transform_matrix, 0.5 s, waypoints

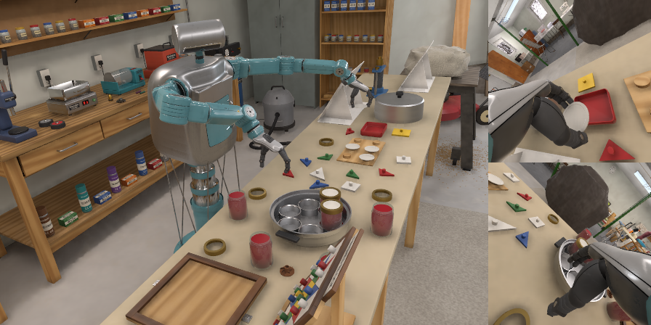R 499 -200 149, 0 0 -100, 100 -3 0, 88, tips 15 -5 124, 24 98 125, 7 99 125. L 623 587 152, 0 0 -100, -87 -50 0, 62, tips 15 -8 124, 24 -85 126, 6 -85 126. Base. Camera 1085 -1378 818, -47 77 -44, 87 48 -8
right matrix: 0.026 1.000 -0.003 0.499 1.000 -0.026 0.002 -0.200 0.002 -0.003 -1.000 0.149; gripper: 0.088; thumb: 0.015 -0.005 0.124; index: 0.024 0.098 0.125; middle: 0.007 0.099 0.125
left matrix: 0.501 -0.865 0.004 0.623 -0.865 -0.501 -0.001 0.587 0.003 -0.003 -1.000 0.152; gripper: 0.062; thumb: 0.015 -0.008 0.124; index: 0.024 -0.085 0.126; middle: 0.006 -0.085 0.126
base: 0.000 0.000 0.000

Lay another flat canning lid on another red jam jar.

left matrix: 0.502 -0.865 0.006 0.624 -0.865 -0.502 0.002 0.587 0.001 -0.006 -1.000 0.152; gripper: 0.059; thumb: 0.015 -0.010 0.124; middle: 0.006 -0.083 0.125
base: 0.005 -0.006 -0.032
